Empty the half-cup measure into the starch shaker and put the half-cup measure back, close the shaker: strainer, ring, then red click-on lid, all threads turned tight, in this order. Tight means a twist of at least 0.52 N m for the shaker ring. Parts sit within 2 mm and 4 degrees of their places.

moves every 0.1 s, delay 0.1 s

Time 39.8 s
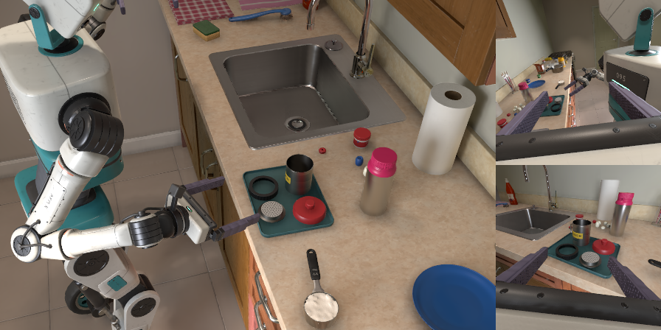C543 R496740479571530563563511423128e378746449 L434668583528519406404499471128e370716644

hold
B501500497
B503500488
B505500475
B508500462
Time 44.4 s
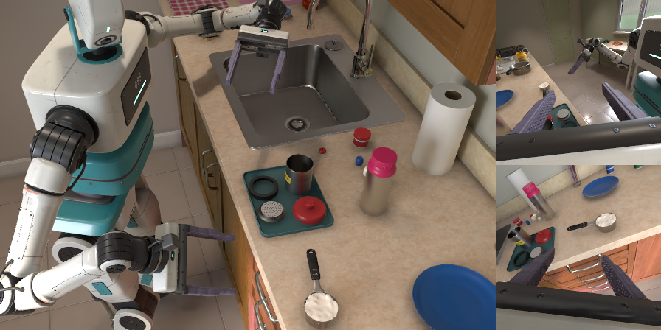C543 R497732426573558536502551414100e387736404 L503695528483530406402495517100e466709637

R538490511512498513500e550464465 L521531493504491499500
R536491510510499513500e548468475 L519529494504492500500
R534492510509499511500e542467481 L516526496503493500500
R533492509509500510500e540471488 L515524496503493500500
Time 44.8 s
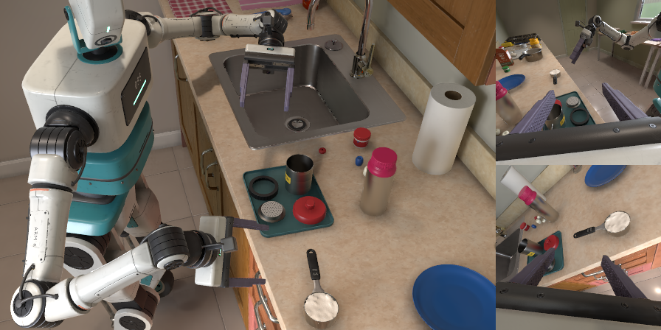C543 R513729430559566547492562422100e407720392 L512708526494535406400495505100e465712637

R534493507508502511500 L515523496503493499500
R536494508507503511500 L515524496503493499500
R539496510504506511500 L516527497503492500500
R542499509501509512500 L518530497503490500500
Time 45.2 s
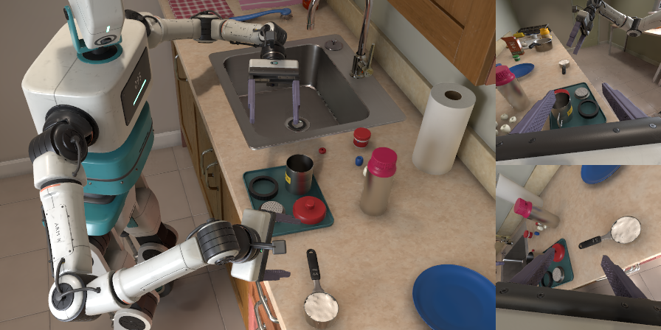C543 R528726433550571550476567429100e429715394 L518719524504539408400496494100e464714636

R538501506496512511500 L518532498503489499500
R530504502492514508500 L518533498503489498500e496503502
R521507499489514504500 L516531499503490498500
R514508497487514503500 L513526500502491499500
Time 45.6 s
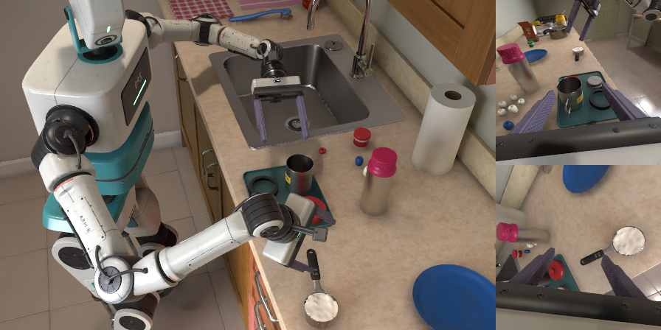C543 R541728434547582533454555430100e445711401 L526733523519543412402499478100e462716637

R510509495486513502500 L510520501501493499500
R506509495486512500500 L507515501501494499500
R502509494486512500500 L504509501
R500509493485512500500
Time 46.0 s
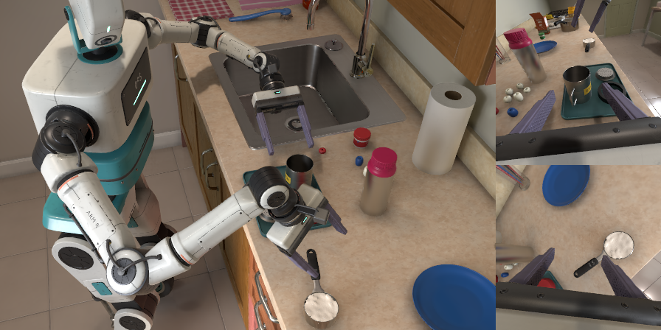C543 R544732432550587506440539430100e449710404 L529739523527543414405500470100e461717637

R499509493485511499500
R498509493485511499500
R496508493484511499500
R495508493484510499500e508497506
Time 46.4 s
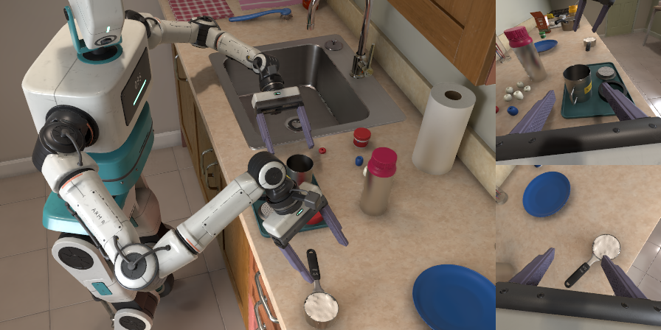C543 R543736429550584477429525434100e452710407 L529740523527543414405500470100e461717637

R494508493484510499500e507492503
R493508492484510498500e508487502
R492508492484510498500e509485503
R491507493484510499500e511486506
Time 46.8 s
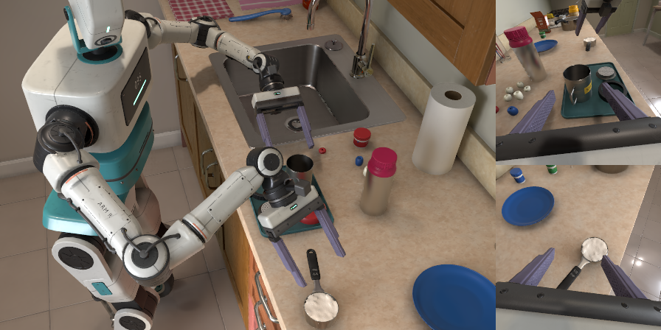C543 R540739425547574451420511441100e456705408 L529740524527544414405500470100e461717637

R491507494485509499500e513488509
R491507493485509499500e512492510
R493505494488507499500e511496511
R495504496491505499500e508496508
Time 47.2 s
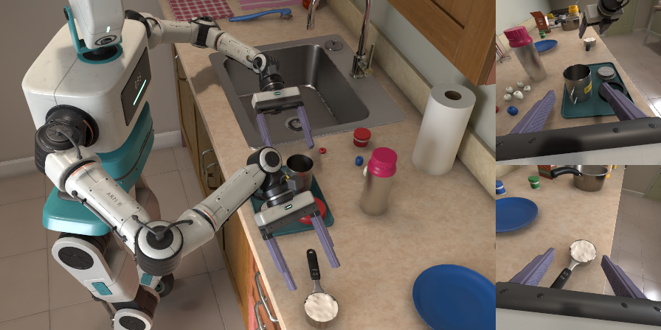C543 R537742423540560431413502451100e461702412 L529740524527544414405500470100e461717637

R497502498495503499500
hold
hold
R500502500500500501492
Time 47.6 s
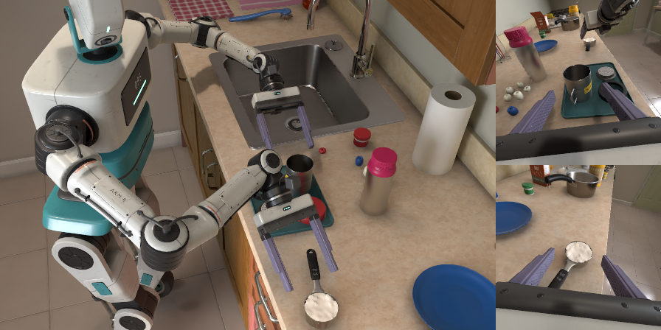C543 R536742422539556427412500453100e462701413 L529740523527544414405500470100e461717637

R502506496e500496499
R505511490e500493498
R507516484e499490496
R509520482e500489497
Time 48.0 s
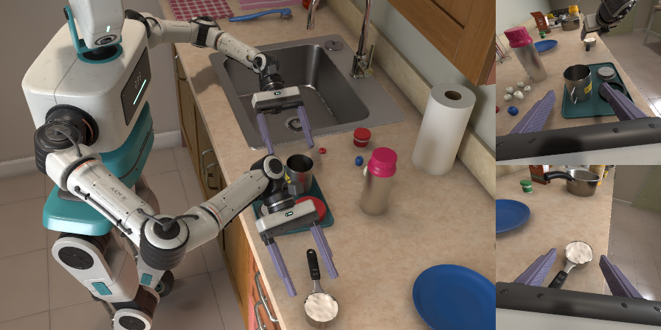C543 R538747418538556427412499453092e462698413 L529740524527543414405500470100e461717637

R509518482e501489498
R507514485e501492499
R505510488e500495499
R505508490e501495500
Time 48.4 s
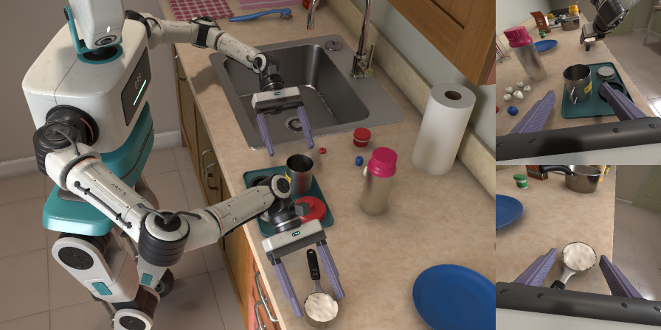C543 R541753411538556427412499453092e462695412 L529739524527543414405500470100e461717637

R503505494500500500500e500499500
R502502498
hold
R500500500
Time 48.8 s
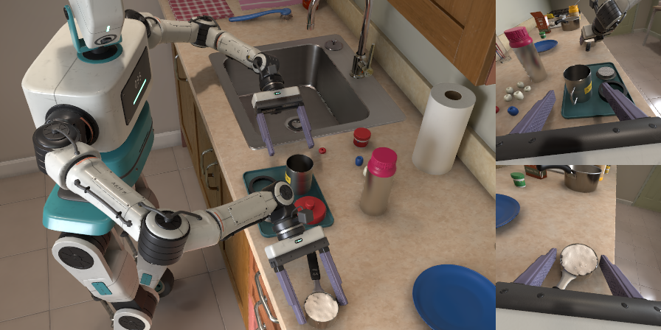C543 R542755410538556427412499453092e462695412 L529740524527543414405500470100e461717637

R500500500500500500460
R500500500500500500460
R500500500500500500460
hold
R500500500500500500460
R500500500500500500490
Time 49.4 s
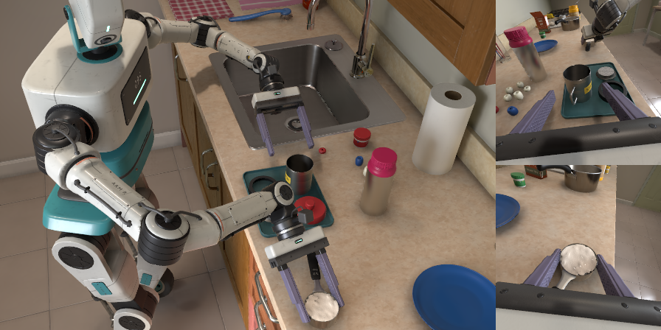C543 R542755410538556427412499453073e462695412 L529740524527543414405500470100e461717637

R500500500500500500490 L501501498500500500490
R500500500500500500490 L502505493
R500498500 L504510486501499500500
R500491501 L506515478
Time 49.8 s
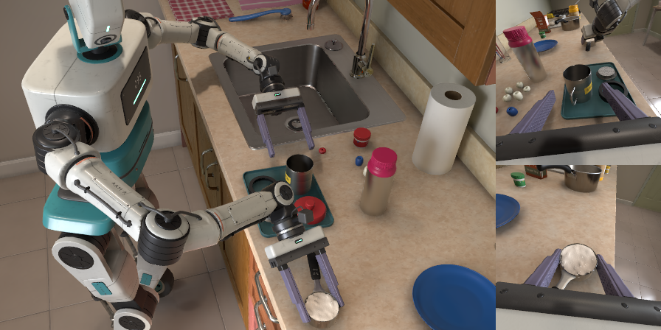C543 R542755410538556427412499453073e462695412 L530741522527544414405500470090e463718634

R500483504501499500500 L507518473
R500480517503495501500 L507516475
R499480531505491502500 L506513479
R499480542506488503500 L505510484
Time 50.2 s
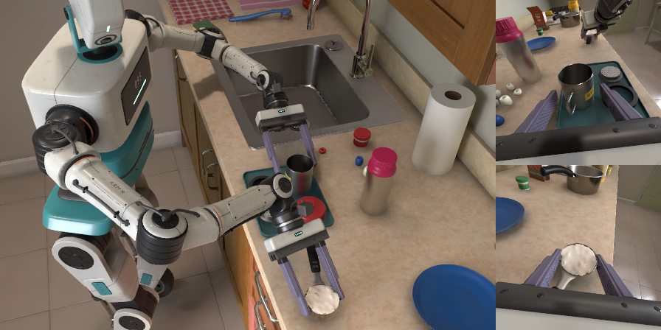C543 R542748415542559430414500449073e462691411 L533748511528544415405500469090e468724626

R498480546506487503500e502486501 L504508488
R497480548507487503500e502485501 L503504493
R496480548507486504500 L501502497500500500460
R496479548507486504500 L500500499500500500460
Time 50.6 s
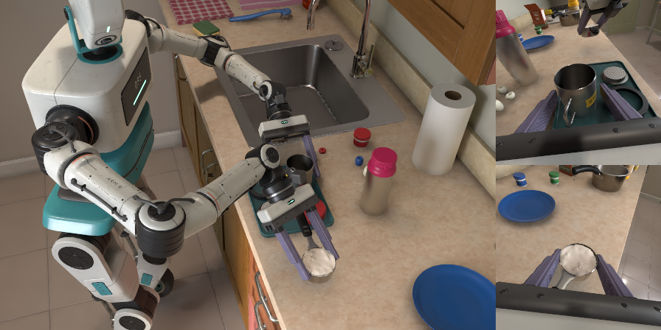C543 R541740435551567446426502433073e463685411 L535751506528544415405500469090e470725623

R495479548508487503500 L500500500500500500460
R494479548508487503500
R492480548507486503500 L500500500500500500460
R492480547507486503500 L499500500500500500490
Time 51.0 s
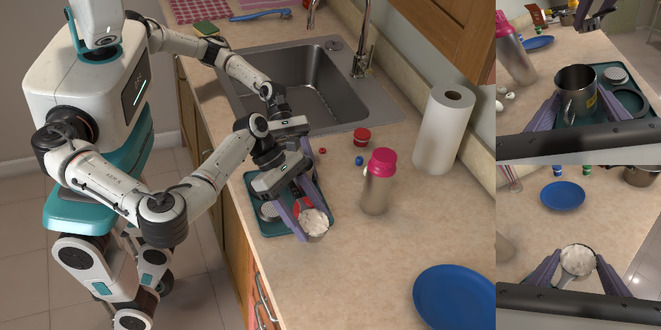C543 R538731456556575465441507420073e464681414 L535751506528544415405500469069e470725622

R491479547507487504500e505489507 L499500500500500500490
R490479547507487504500e506486510 L500500500500500500490
R489479547507486503500 L500498500
R487479547508486503500 L500489500
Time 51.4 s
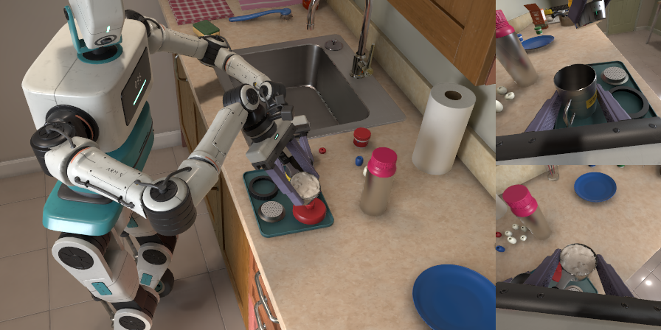C543 R534722476557580484458513410073e467676418 L535751506528544415405500469069e470725622

R487478546508487503500 L502477497499500498500
R486478546507487503500 L508467487496501493500
R486479543507487504500 L513462476493502488500
R491485532508490505500 L516464468491502486500
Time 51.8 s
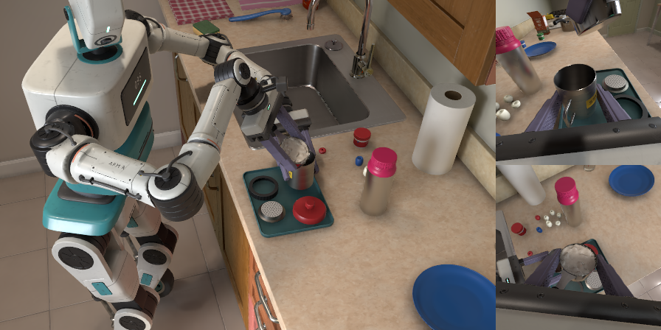C543 R528712496555584505476521405073e470673424 L537741502529539413405506470069e473724619

R497493519508494506500 L515471465490501487500
R501499508506497506500 L512481470491500491500
R502502501504499505500 L508489478493499494500
R501502499502500503500 L504494489
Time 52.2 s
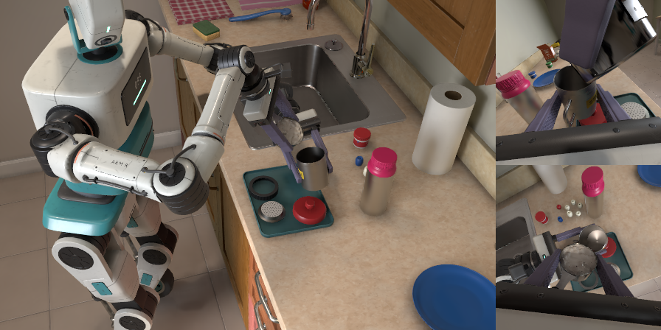C543 R527710504546587517481528406073e471675425 L543730489533523408406518470069e476728609

R501500499501500501500
hold
hold
hold
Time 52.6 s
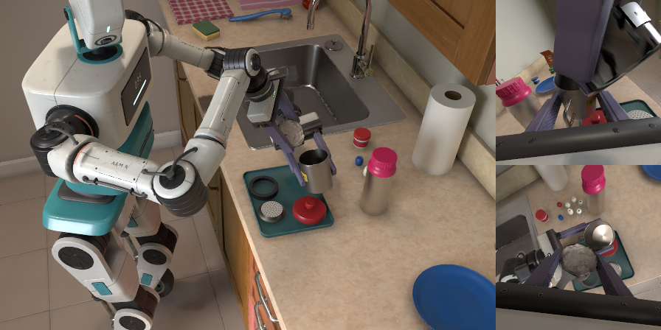C543 R527710503544588519481529406073e471675425 L543729487534520408407519469069e477728609

hold
R502500499505502506500 L500500500499501500500
R505501498509504512500
R507502497511505514500 L499500499499501500500
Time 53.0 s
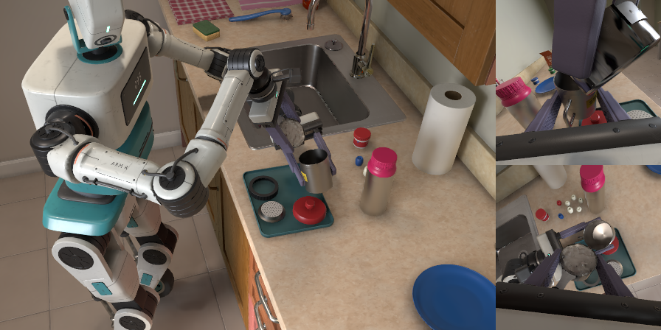C543 R528710503537590523475534409073e471676425 L543729487533519408406518470069e476728608

R507501497512505514500 L499499499498500501500
R507501496512505513500 L499499500498500501500
R507501496512505513500 L499500499499501501500
R506502497512505513500 L499500499499501501500
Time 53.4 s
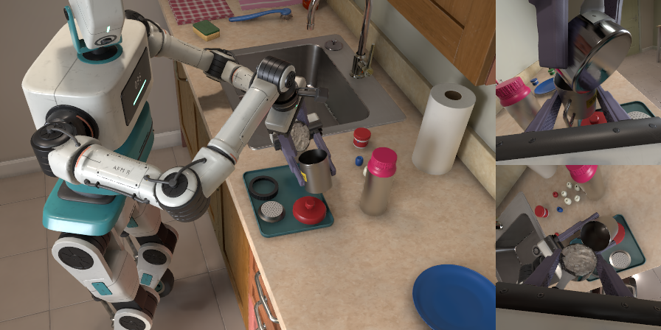C543 R531711501520591537461542418073e471680425 L543729487532518407406516470069e476729608

R506501498513505513500
R504501498513505512500 L499499500498500501500
R503500498513504512500
R503499498513505512500 L499500499499500501500
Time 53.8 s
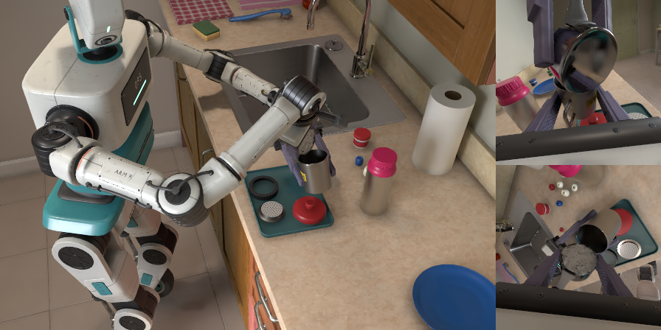C543 R533712500506584554447548430073e472685425 L543729487532517407406514470069e475730608

R504499499513505512500 L499500499499501501500
R503499499512504510500 L499500500499501501500
R502500499510503508500 L500499500
R502499499507503506500
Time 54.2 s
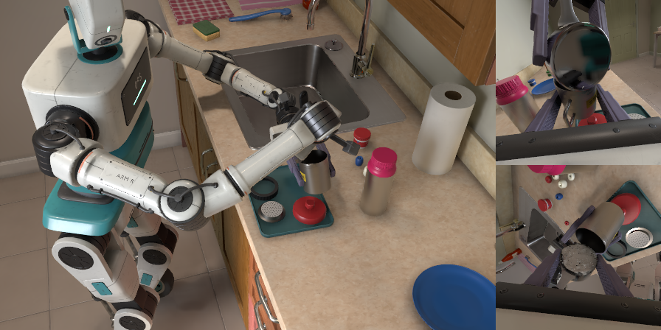C543 R535712500497574568435550443073e472689426 L543729487531516406405513471069e475731607

R501499499505502504500
R500500500505501504500 L499500500499500501500
R501500499505501504500
R501499499504501503500
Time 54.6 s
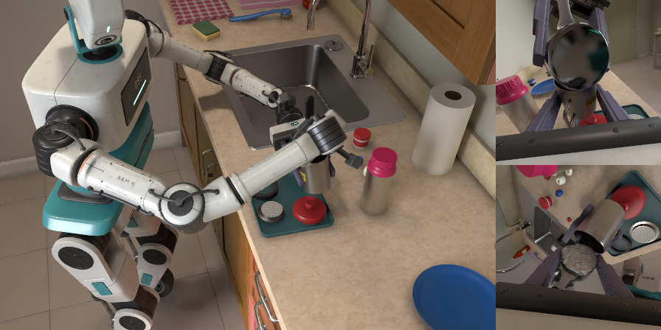C543 R535712500494568573430550448073e472691426 L542729486531516406405512471069e475731607

R501499499504502503500 L500499500
R500500500504502504500
R500500500505501504500
R501499500505501503500 L500500500500500501500
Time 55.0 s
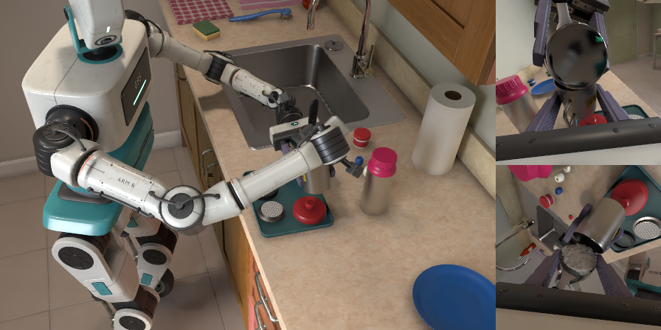C543 R535712499493563577427549453073e472693426 L543729486531515406405512471069e475731607

R501499500505502503500
R500499500504502503500
R500500499504501503500 L500499500499500500500
R501500499505501503500
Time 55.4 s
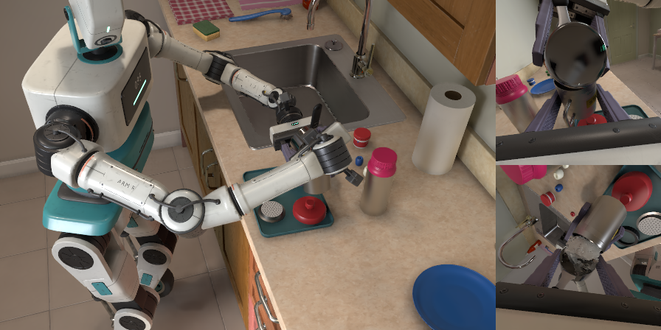C543 R536711499492557582423549458073e472695426 L543729486530515406405511471069e475731607

R500500500505501504500
R500499501505502504500 L499500500
R500499501505502503500 L499500500500500501500
R500499500505502503500
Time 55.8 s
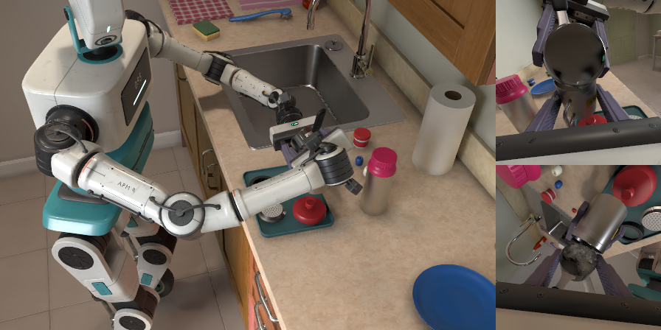C543 R536711499491550586420547464073e471697426 L542729486530515406405510471069e475731607

R500499500505502504500 L500499499
R500499500506502504500 L500499499499500500500
R500499500507502504500
R500498500507502504500
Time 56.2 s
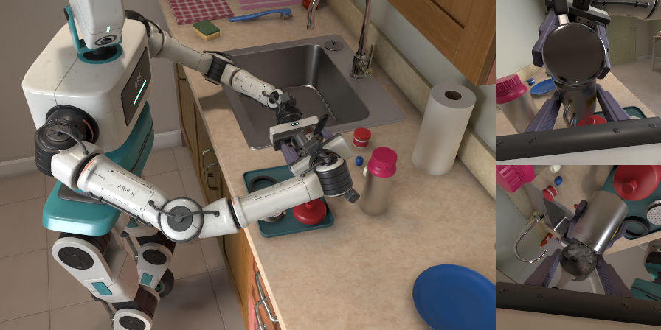C543 R536711499491542590416545470073e470700426 L542729486530515406405509471069e475731607

R500499501507502504500 L499500500500500501500
R501499501507502504500
R501499500507502505500
R501499500508502505500 L500499500499501500500
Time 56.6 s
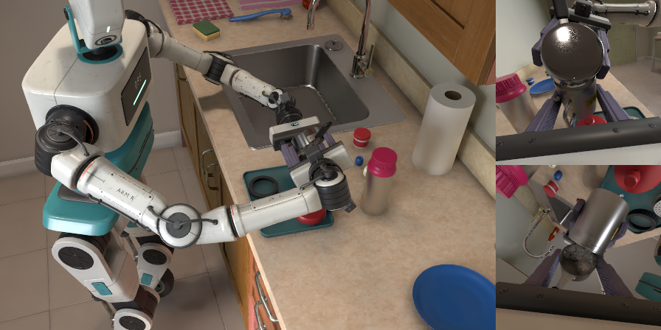C543 R536711500491532594412542477073e469704426 L542729486530515406405509471069e475731607

R501500499508502505500 L500499500499501501500
R501501499509502505500
R501500498509503505500
R502500498511504506500 L499500500499500501500
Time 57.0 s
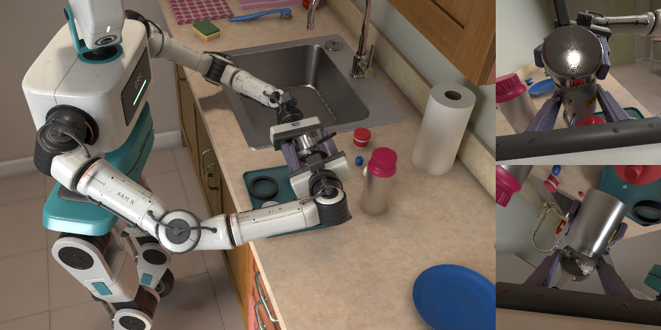C543 R537711499493519598408538486073e468709426 L542729486529515405404507472069e475732606

R502500497513504507500
R502500498515504507500 L499499500499500501500
R502499498515504507500
R501498498510503504500 L499500500500500501500
